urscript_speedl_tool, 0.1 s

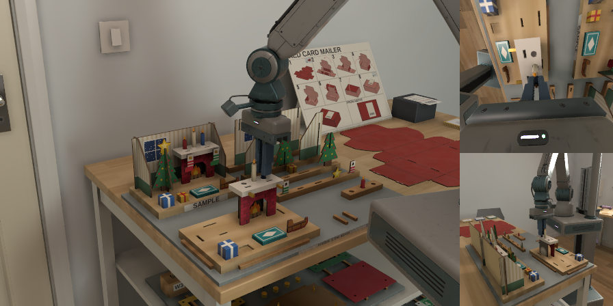R 76 415 987, 0 100 -1, -56 0 83, 8. Camera 549, 0 36 93, 100 -1 0

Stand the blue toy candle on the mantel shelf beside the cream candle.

speedl(in_tool([-0.005, 0.005, 0.000, 0.00, 0.00, 0.00]), a=5)
rq_move(212)
